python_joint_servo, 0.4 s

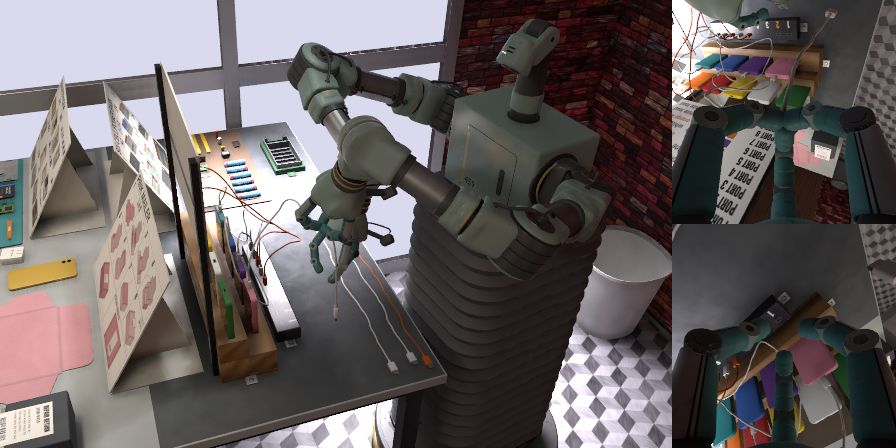R joints 115 17 -114 118 102 -76 115, 476 -21 182, 37 7 -93, 91 17 37, 30, tips 0 -23 147, 20 11 146, -20 12 147. L joints 108 28 -77 78 -103 109 127, 558 78 389, 10 -43 -90, -25 86 -44, 0, tips 0 7 134, 7 -4 134, -6 -3 134. Torso joints 370. Base. Camera 1034 944 1116, -41 -70 -59, -87 49 3
right.servo_j([1.999, 0.291, -1.983, 2.063, 1.775, -1.334, 2.002])
right.gripper.move(0.030)
right.move_thumb(0.000, -0.023, 0.147)
right.move_index(0.020, 0.011, 0.146)
right.move_middle(-0.020, 0.012, 0.147)
left.servo_j([1.889, 0.496, -1.346, 1.357, -1.796, 1.904, 2.211])
left.gripper.move(0.000)
left.move_thumb(0.000, 0.007, 0.134)
left.move_index(0.007, -0.004, 0.134)
left.move_middle(-0.006, -0.003, 0.134)
torso.move(0.370)
base.move(0.000, 0.000, 0.000)

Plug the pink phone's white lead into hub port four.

right.servo_j([2.063, 0.016, -2.003, 1.838, 1.992, -1.366, 2.269])
left.move_thumb(0.000, 0.001, 0.129)
left.move_index(-0.001, 0.001, 0.128)
left.move_middle(0.002, 0.002, 0.128)
